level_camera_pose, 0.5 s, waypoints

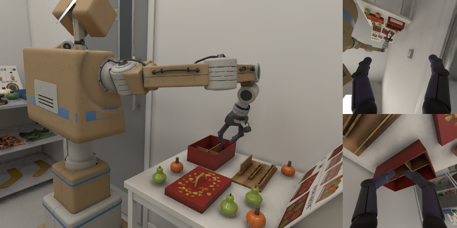R 252 335 884, -13 94 33, -97 -5 -25, 20, tips 0 -19 146, 0 18 146. L -356 84 1320, 84 35 -41, 34 26 91, 126, tips 0 75 146, 0 -74 147. Base. Camera 450, 1 25 97, 100 -5 0
R563584471487594533403495475020t500500500i500500500 L411521580584535459534526591126t500500500i500500500 B500500500

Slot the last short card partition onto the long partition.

R575586462513594532409498542020
